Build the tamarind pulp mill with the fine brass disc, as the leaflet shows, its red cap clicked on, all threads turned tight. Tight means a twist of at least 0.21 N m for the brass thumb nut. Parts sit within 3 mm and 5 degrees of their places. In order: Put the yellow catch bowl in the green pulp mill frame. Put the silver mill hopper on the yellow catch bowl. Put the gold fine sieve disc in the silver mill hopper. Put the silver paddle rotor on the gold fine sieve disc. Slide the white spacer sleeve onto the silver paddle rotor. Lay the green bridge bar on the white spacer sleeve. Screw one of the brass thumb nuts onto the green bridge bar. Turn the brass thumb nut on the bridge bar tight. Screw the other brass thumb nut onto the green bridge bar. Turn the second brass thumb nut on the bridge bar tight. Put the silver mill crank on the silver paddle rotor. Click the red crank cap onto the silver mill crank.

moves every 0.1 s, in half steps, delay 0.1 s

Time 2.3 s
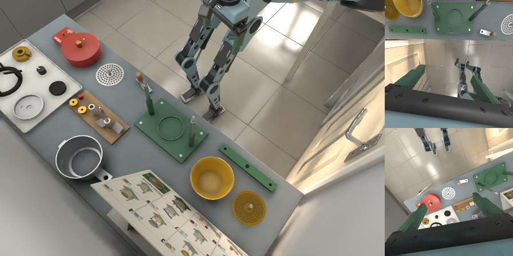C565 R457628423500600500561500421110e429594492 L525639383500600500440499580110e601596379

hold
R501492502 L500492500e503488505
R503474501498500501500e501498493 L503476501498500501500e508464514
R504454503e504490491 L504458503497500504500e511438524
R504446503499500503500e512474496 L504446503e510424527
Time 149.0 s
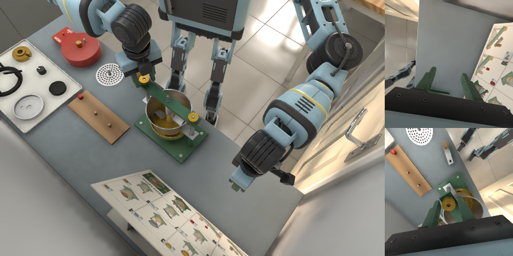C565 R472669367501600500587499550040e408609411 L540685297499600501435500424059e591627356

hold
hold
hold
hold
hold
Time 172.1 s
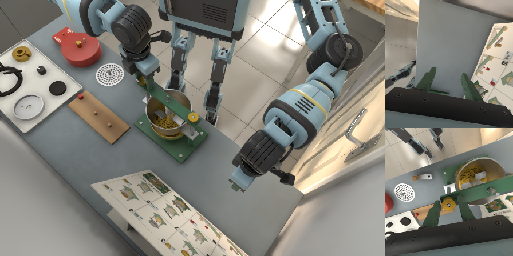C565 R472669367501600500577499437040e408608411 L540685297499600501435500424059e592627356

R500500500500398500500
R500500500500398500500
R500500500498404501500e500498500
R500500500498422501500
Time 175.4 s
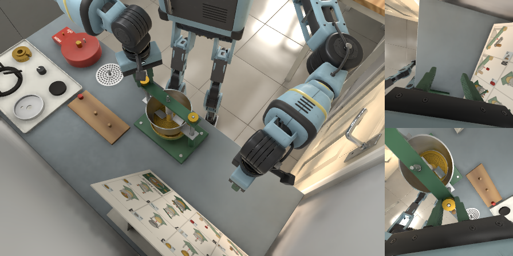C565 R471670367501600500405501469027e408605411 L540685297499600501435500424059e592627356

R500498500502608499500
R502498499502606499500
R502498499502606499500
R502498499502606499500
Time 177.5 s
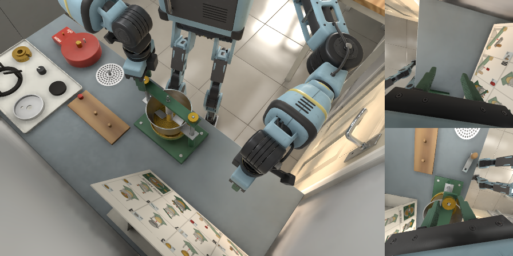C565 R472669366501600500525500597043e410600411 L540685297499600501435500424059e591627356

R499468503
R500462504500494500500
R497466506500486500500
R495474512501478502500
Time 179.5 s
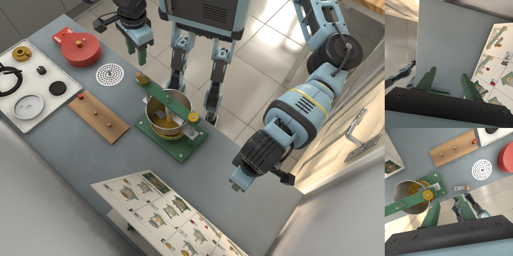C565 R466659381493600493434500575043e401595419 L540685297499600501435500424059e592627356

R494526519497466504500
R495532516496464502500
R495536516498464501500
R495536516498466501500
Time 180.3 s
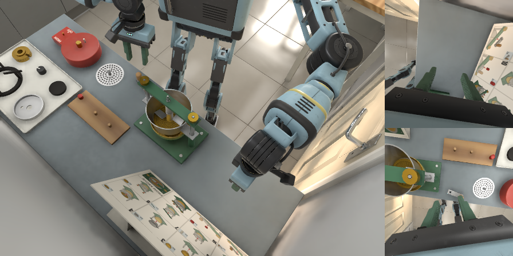C565 R464672389496599485405501530043e395602424 L540685297499600501435500424059e591627356

R496536518496466500500e487514514
R496536518496464500500
R496536518496464500500
R494538519496466500500
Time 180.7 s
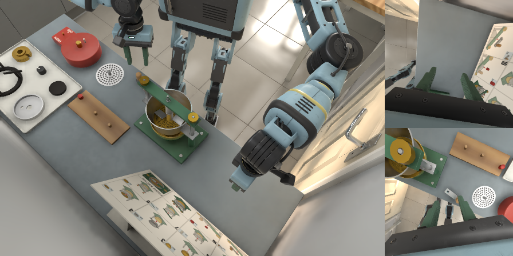C565 R463680392501598481400501503043e392606427 L540684297499600500435499424059e592627356

R493536517496466500500
R496534518497464499500
R497536520497464499500
R496536518495466498500e487514518
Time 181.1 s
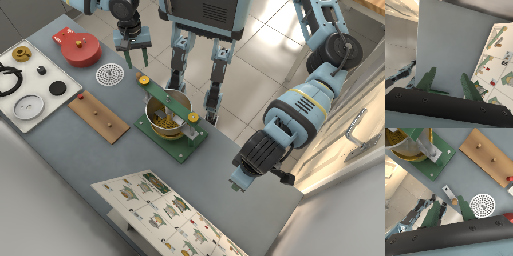C565 R462688397506598480403501476043e388611431 L540685297499600501435500424059e591627356

R496536518496466497500
R496538518497468499500
R497542515497470499500
R498542513497478499500
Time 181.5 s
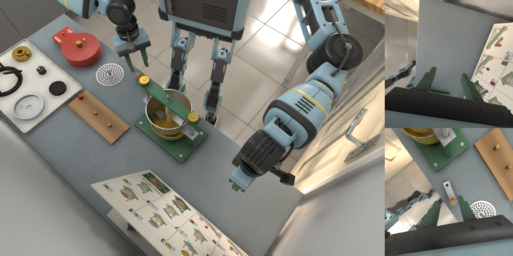C565 R461697401513597479413501452043e386615435 L540685297499600501435500424059e592627356

R499538507499488498500
R499524503
hold
R500502500
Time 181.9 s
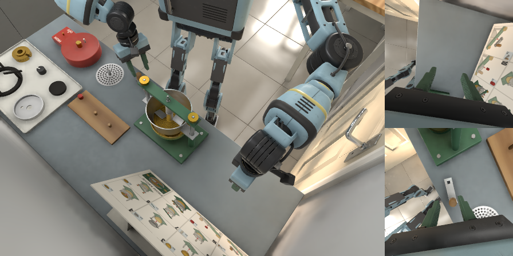C565 R460704402516597480419501442043e385620437 L540685297499600501435500424059e592627356

hold
hold
hold
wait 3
R501512493498498501500
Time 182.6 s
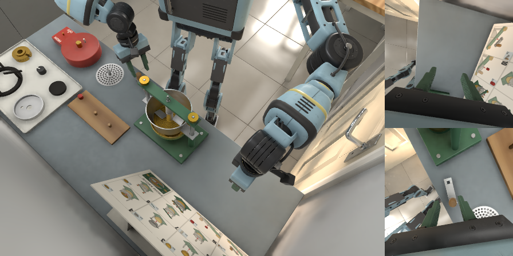C565 R460705402516597480418501442043e385620437 L540685297499600501435500424059e592627356

R503526485e511508483
R504536482500498500500
R504540482501498502500
R504540486
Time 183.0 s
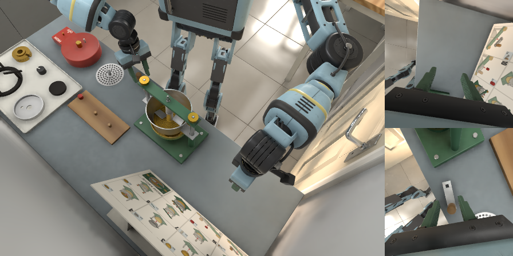C565 R461711399516597480419501441043e387622434 L540685297499600501435500424059e591627356

R504536491
R505532493
R504526495
R503514496
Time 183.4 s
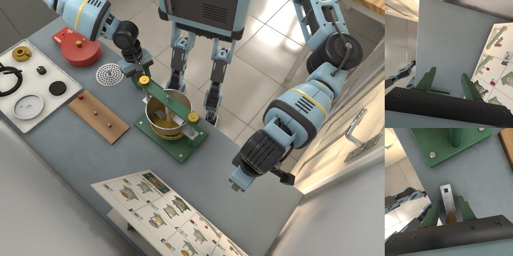C565 R462718397515597480419500441043e390628431 L540685297499600501435500424059e591627356

hold
R500500500
R500500500500500500460
R500500500500500500460
R500500500500500500460
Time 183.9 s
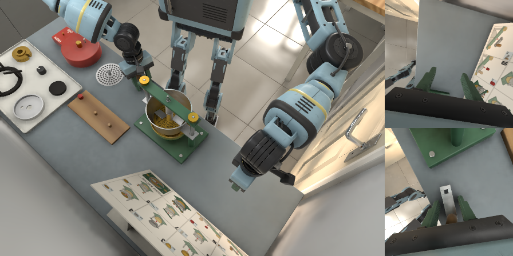C565 R462720397515597480419500441042e390629430 L540685297499600501435500424059e591627356

R500500500500500500472
hold
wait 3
R500482500
R500462500e494470501
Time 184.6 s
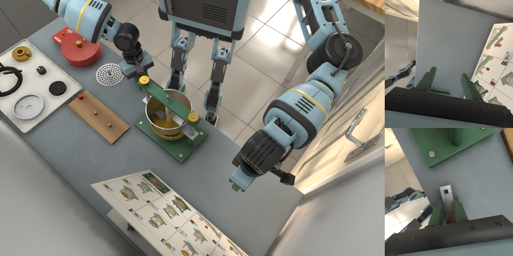C565 R462720397515597480419500441023e390629430 L540685297499600501435500424059e591627356

R500438500e490454503
R500418500e488444507
R503404496500498500500e490436507
R506398490e494432506
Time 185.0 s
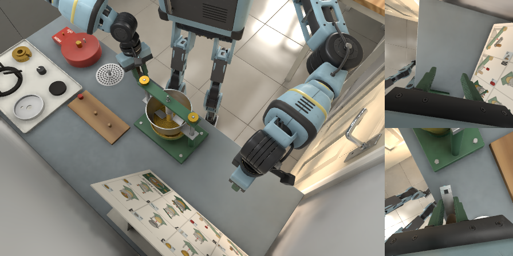C565 R462707397515597479419500441023e388620431 L540685297499600501435500424059e591627356

R511398483500498500500e501432502
R513402477500496500500e508436498
R516402471500496500500e512438496
R517406468502496499500e515444494
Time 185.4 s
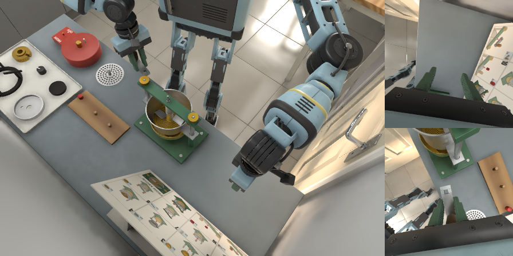C565 R464684393516597479421500439023e388605432 L540685297499600501435499424059e592627356

R517410468500494500500e516448496
R515418474500494500500e514458497
R512438480e512468498
R509460484500498500500
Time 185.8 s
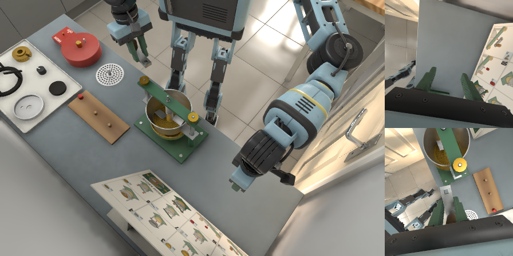C565 R468664387517597480423500436023e391594431 L540685297499600500435499424059e592627356

R511470478500496500500
R514480472500496500500
R525486450500492500500
R537490430500488500500
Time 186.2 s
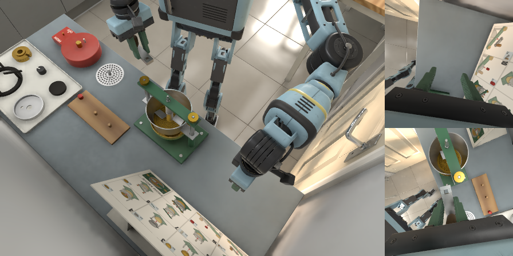C565 R470657382517597481425500434023e394590429 L540685297499600501435500424059e591627356

R546492416500488500500
R546490412498488501500
R541496424498488501500
R533504439499490498500e545508462
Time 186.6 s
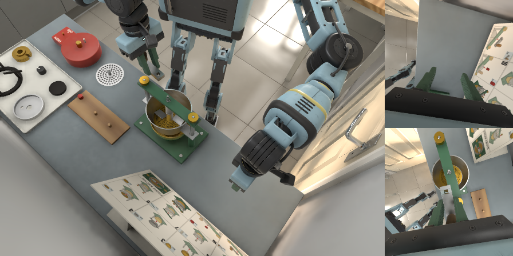C565 R480655365518597483431500427023e406592417 L540685297499600501435500424059e592627356

R520516462499494498500
R508524482
R503516494498498501500
R499506498
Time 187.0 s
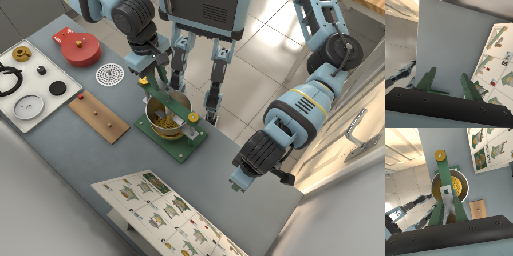C565 R485658356520597484435501424023e413594411 L540685297499600501435500424059e592627356

hold
hold
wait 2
R500502500
R500506500
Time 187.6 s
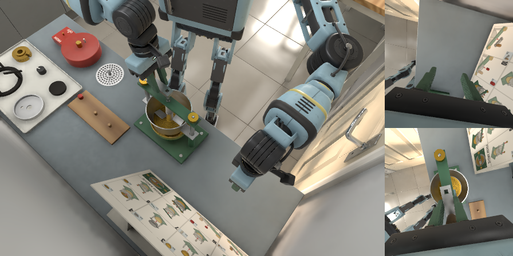C565 R485659355520597483436500423023e413595410 L540685297499600501435500424059e592627356

R500510500
R500512500
R500512500
R500510500
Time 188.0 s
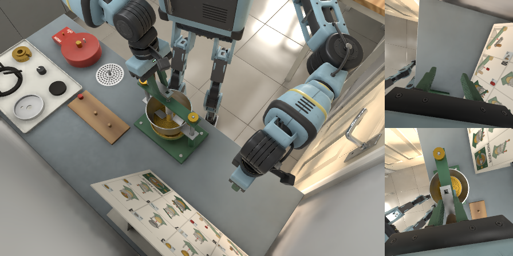C565 R485661355520597484436500423023e413596410 L540685297499600501435500424059e592627356

R500510500
R500510500
R500510500
R500512500
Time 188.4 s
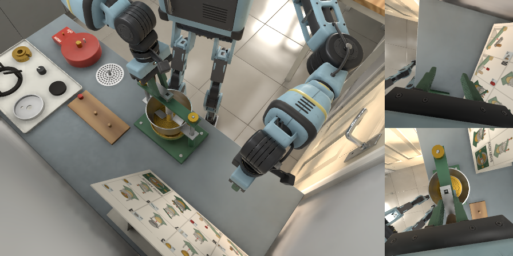C565 R485664355520597483436500423023e413597410 L540685297499600501435500424059e592627356

R501512502
R501510502
R500510500
R500512500
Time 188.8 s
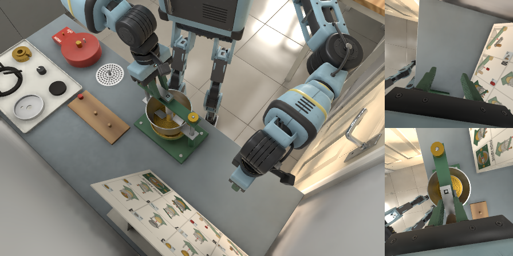C565 R485666355520597483436500423023e413598409 L540685297499600501435500424059e592627356

R500512500
R500508500
R500504500
hold
hold
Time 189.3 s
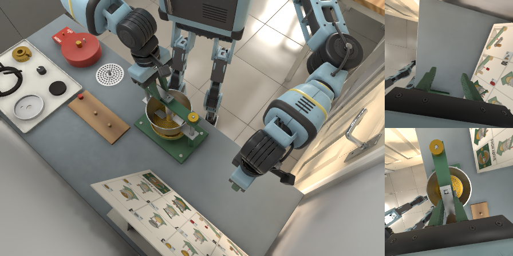C565 R485668355520597483436500423023e413599409 L540685297499600501435500424059e592627356

R500500500500500500500
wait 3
R500500500500500500515
hold
hold
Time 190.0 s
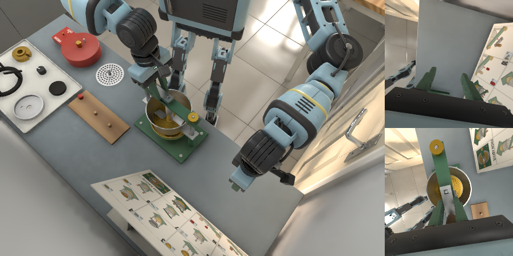C565 R485668355520596483436500423025e413599409 L540685297499600501435500424059e592627356

hold
R500498500
R496486502
R492468506
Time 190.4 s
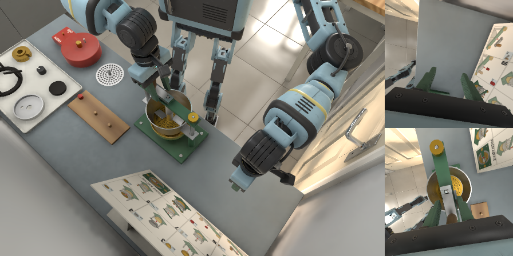C565 R485667355520597483436500423038e413599409 L540685297499600501435500424059e592627356

R488446511
R488432511
R490438510
R493452508
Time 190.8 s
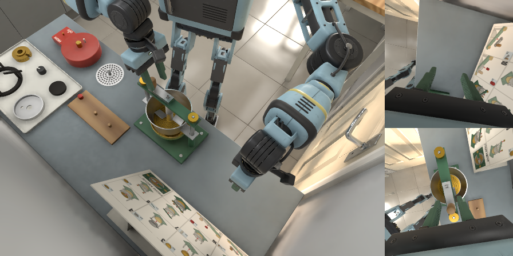C565 R482655357520596483436500424038e410594412 L540685297499600501435499424059e592627356

R491466505
R482478505501502502494
R463490511504508503500
R446500518505512504494
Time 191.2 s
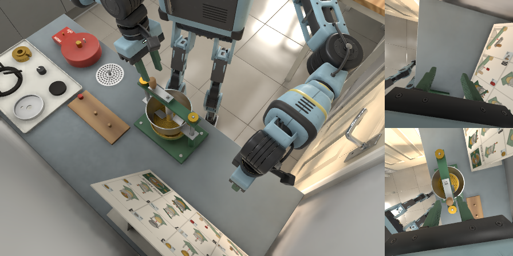C565 R479649359519597483435500424032e408591415 L540685297499600501435500424059e592627356

R449504516504510503500e473494526
R461506512504508503500
R467512511504506503500
R463524511502506504500
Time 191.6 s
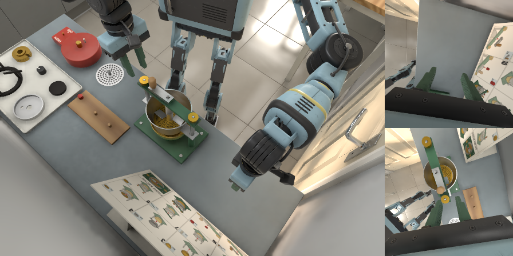C565 R469650362516598485429500429031e402590420 L540685297499600501435500424059e592627356

R447542515505510504500
R433556520505514504500
R426566524505514504500
R425570525506514503500
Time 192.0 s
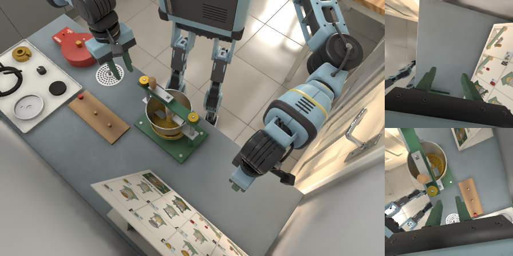C565 R456660366512598486424500436031e396594425 L540685297499600501435500424059e592627356

R425570525507514505500e468526533
R425568525507514505500e472524533
R425568525506516503500e472528533
R424570523505516504500
